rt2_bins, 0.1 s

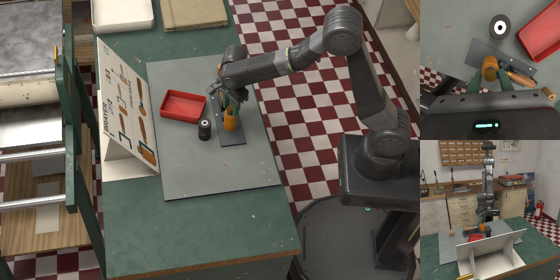R 567 -104 122, 0 0 -100, 71 -70 0, 39. Base. Camera 534 1076 1492, 5 -60 -80, -99 -10 1

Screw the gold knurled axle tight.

0 128 128 128 128 128 170 165 128 128 128
